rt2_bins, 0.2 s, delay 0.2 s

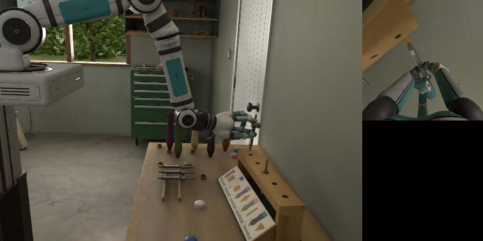R 764 191 1076, 95 18 -24, 24 4 97, 54, tips 0 28 100, 9 -2 148, 23 31 146, -23 31 146, -11 -4 149. Base. Camera 494 -889 1418, 1 96 -27, 100 -1 3

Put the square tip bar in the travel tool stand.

0 128 129 125 115 124 128 168 128 128 128 128 128 128 128 128 128 128 128 128 128 128 128 128 128 128
